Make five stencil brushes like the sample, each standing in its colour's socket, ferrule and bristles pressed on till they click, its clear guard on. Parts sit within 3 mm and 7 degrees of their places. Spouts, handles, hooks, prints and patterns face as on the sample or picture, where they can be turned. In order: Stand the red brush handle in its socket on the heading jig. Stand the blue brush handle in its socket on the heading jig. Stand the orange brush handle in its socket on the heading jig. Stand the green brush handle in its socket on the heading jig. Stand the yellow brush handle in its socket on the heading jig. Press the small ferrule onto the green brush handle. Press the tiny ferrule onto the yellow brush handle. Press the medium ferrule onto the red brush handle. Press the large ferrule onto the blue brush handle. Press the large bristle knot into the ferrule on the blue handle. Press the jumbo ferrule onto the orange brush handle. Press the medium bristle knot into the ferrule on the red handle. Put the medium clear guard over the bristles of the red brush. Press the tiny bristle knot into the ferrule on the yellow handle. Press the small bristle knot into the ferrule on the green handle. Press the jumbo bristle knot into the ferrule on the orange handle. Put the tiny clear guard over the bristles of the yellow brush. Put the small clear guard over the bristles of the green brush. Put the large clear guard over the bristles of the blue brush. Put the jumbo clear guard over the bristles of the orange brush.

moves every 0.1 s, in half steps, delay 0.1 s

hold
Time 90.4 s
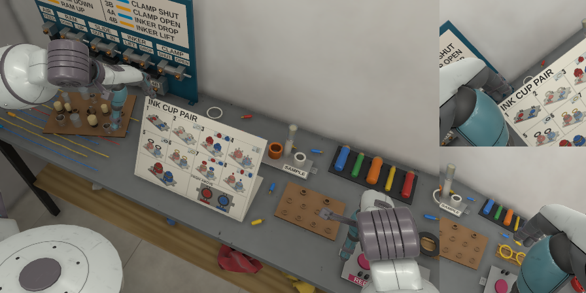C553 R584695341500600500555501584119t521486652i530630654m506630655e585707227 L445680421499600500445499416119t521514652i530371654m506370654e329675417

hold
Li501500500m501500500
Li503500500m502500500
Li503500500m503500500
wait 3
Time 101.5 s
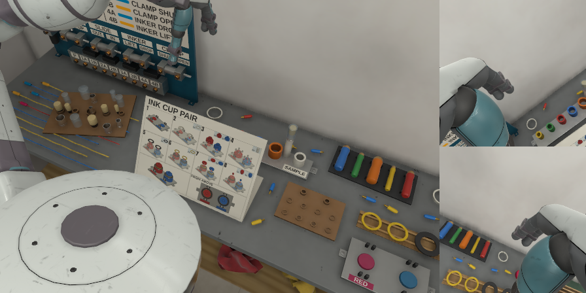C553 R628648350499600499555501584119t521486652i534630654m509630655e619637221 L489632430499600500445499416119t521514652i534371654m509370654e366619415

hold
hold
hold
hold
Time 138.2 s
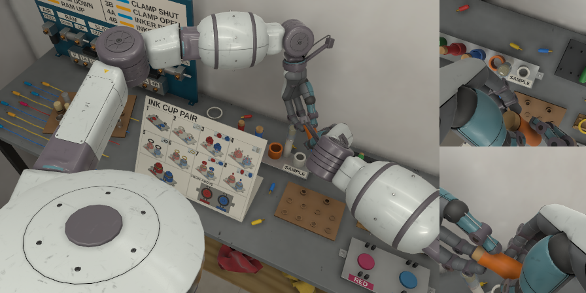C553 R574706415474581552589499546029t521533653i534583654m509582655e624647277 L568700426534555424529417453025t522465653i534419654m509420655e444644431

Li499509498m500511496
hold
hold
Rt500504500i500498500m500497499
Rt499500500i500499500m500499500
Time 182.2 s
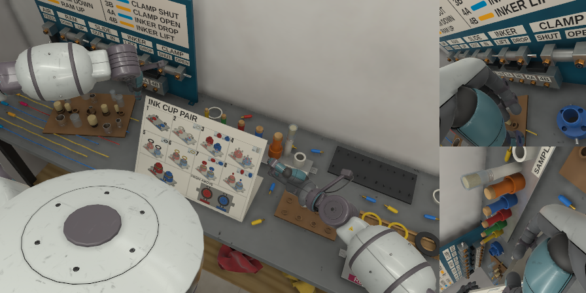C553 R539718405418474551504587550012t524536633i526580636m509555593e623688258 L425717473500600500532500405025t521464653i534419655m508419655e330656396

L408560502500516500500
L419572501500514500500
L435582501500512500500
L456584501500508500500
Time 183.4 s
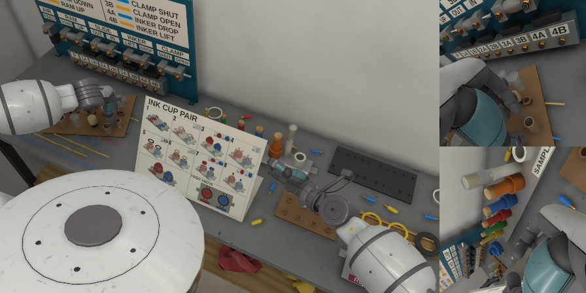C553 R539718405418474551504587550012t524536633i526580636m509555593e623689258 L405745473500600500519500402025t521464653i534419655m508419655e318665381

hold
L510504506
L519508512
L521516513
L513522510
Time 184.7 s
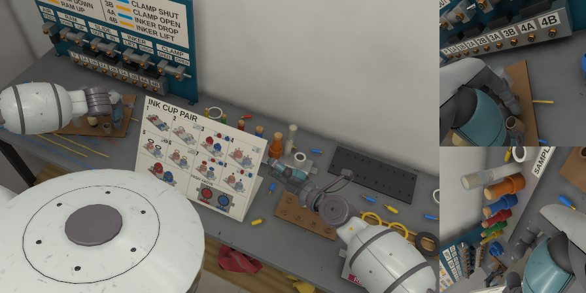C553 R539718405418474551504587550012t524536633i526580636m509555593e623689258 L409755475500600500519500402025t521464653i534419655m508419655e323663388

Lt500498500i500503500m501504500
Lt500496500i500505500m501505500
Li500505500m500505500
Lt500497500i500505500m500505500
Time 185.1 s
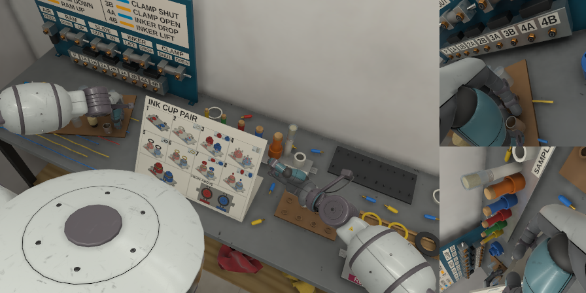C553 R539718405418474551504587550012t524536633i526580636m509555593e623689258 L409755475500600500519500402018t521462653i534423655m509423655e323663388

Lt500497500i500505500m500505500
Lt500497501i500505500m500506500
Lt500501501i500506500m500501500
Lt500497499i500501499m500501499
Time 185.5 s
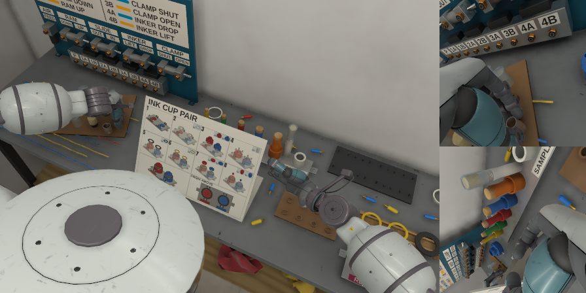C553 R539718405418474551504587550012t524536633i526580636m509555593e623689258 L409755475500600500519500402012t521461654i534428655m509428655e323663388

Lt501493498i499501499m500503498
Lt501491497i499501499
L500492500t501494498
L500476500t500493498i500504499m499505498
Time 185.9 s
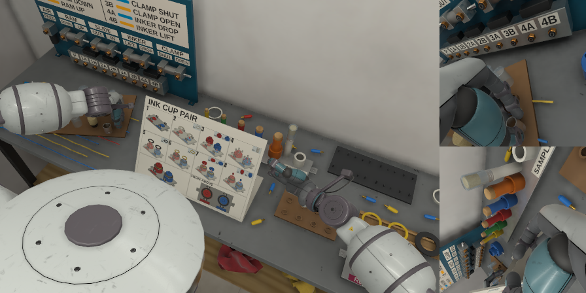C553 R539718405418474551504587550012t524536633i526580636m509555593e623689258 L409755475500600500519500402011t522459653i534428655m509428655e323663388

L500454500
L500432500i499504499
L504416502498502499500
L512410498495502496500t500492498
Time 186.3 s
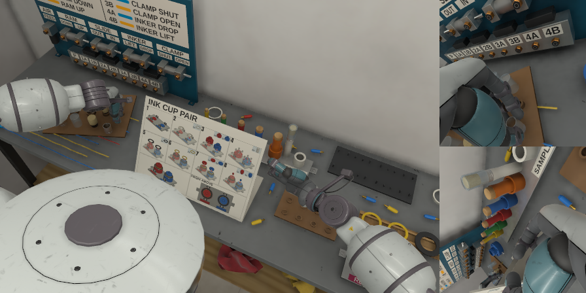C553 R539718405418474551504587550012t524536633i526580636m509555593e623689258 L409742475500600500519500402010t522459653i534429655m509429655e321663385

L527418498494506489500
L542436498491510481500t500491498i499504499
L555458497487512475500m500505498
L567470496484514471500
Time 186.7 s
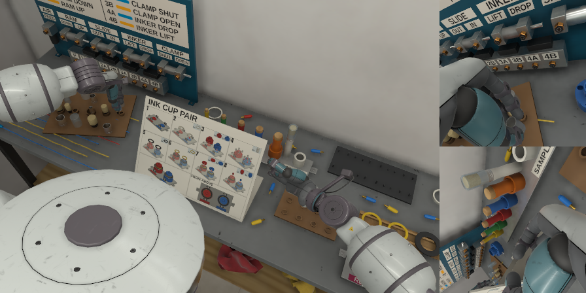C553 R539718405418474551504587550012t524536633i526580636m509555593e623689258 L418728474512599493512491401010t521459653i533429655m509429655e320662384

L580476495484516471500
L594476494487518473500t500491497
L604474490492520477500
L609474489496520483500e538478549
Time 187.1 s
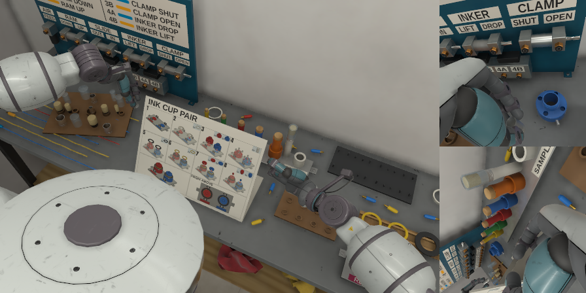C553 R539718405418474551504587550012t524536633i526580636m509555593e623689258 L437723472528594481497481402010t521459653i533429655m509429655e325660391

L609472487500520489500e545472554
L609472487505520493500e549470553
L610472486507520494500e554468553
L612470486509520495500e560468553
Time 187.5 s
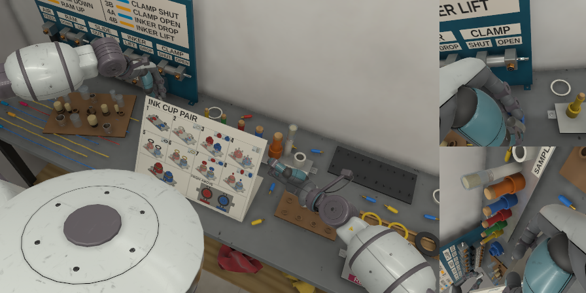C553 R539718405418474551504587550012t524536633i526580636m509555593e623689258 L460717470530593479482484403010t521459653i533429655m509429655e336653402

L610470486509520499500e568466555
L610472486512520507500e577466559
L609470487516518513500e588460559
L606472486520518519500e598452556
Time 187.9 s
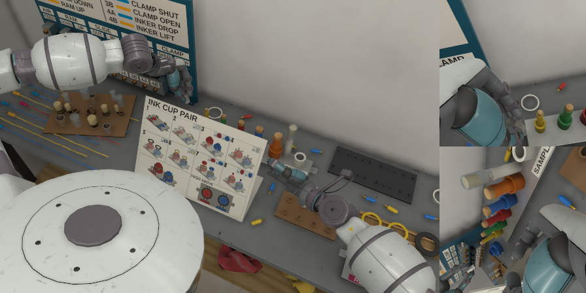C553 R538718405418474551504587550012t524536633i526580636m509555593e623689258 L480712467525595482470490405010t521459653i533429655m509429655e352646414

L593476485521516522500e595454548
L579480488519514523500e591458541
L563496490517512520500e582468532
L551522491516510520500e577478528
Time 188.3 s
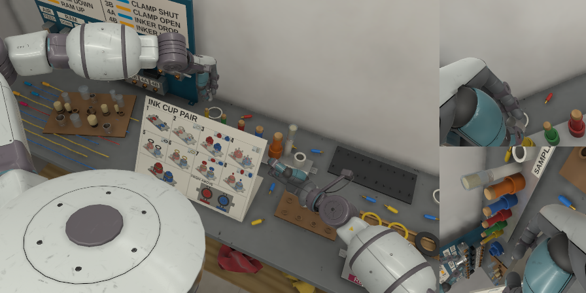C553 R539718405418474551504587550012t524536633i526580636m509555593e623689258 L499708465506600495459498409010t521459653i533429655m509429655e371637423

L537548494512506514500e558496522
L520562498e537510516
L505566498e513524510
L500548500500502500500e506520507
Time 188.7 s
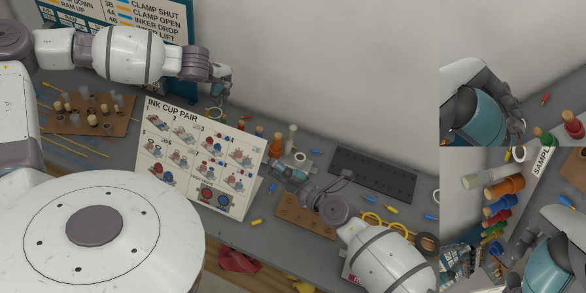C553 R539718405418474551504587550012t524536633i526580636m509555593e623689258 L504719465500600500457500410010t521459653i533429655m509429655e380638426

L498532499
L500512500
hold
hold
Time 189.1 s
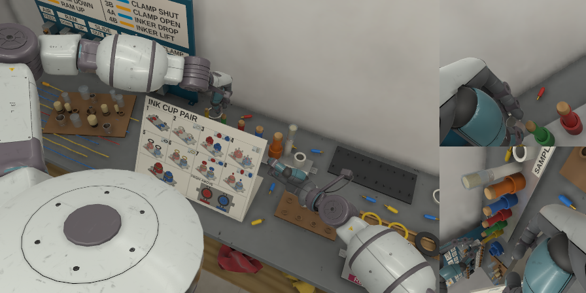C553 R539718405418474551504587550012t524536633i526580636m509555593e623689258 L503723465499600500456499410010t521459653i533429655m509429655e380640427

hold
L506506500503500497500
L513512501504500495500
L515518500504500495500
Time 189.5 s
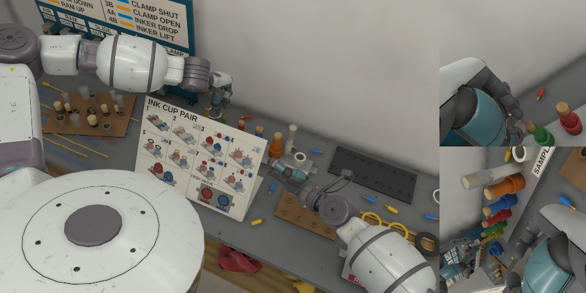C553 R539718405418474551504587550012t524536633i526580636m509555593e623689258 L505724465501600501456502410010t521459653i533429655m509429655e381641427

L514516502504500495500
L509516499
L503512499
L500512500
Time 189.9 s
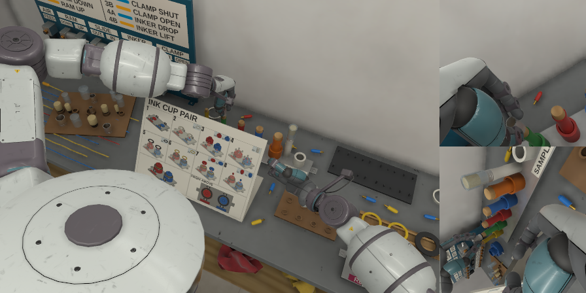C553 R539718405418474551504587550012t524536633i526580636m509555593e623689258 L507727465503600503456504410010t521459653i533429655m509429655e382643428

L500512500
hold
Lt499491498i500505498
L500500500
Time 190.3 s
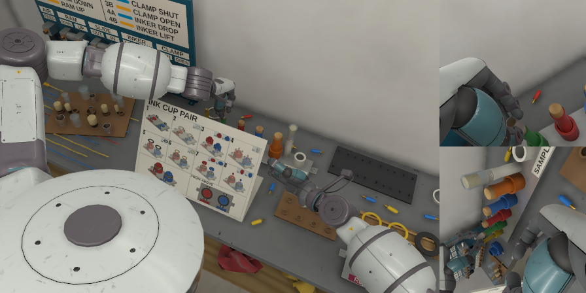C553 R539718405418474551504587550012t524536633i526580636m509555593e623689258 L507729465503600503456504410010t521459653i534429655m509429655e382644428

hold
L500502500t501487496i499505498m500506497
L500510500t502477492i498509496m499511495
L500520500t504468487i497514494m498516492e504500502
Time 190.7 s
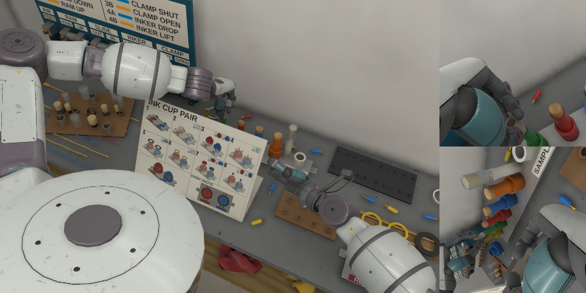C553 R539718405418474551504587550012t524536633i526580636m509555593e623689258 L507729465503600503456504410009t521459653i534430654m509428655e382644428

L500530500t504468487
L500536500i496514494
L497538501
L497534503m500516492
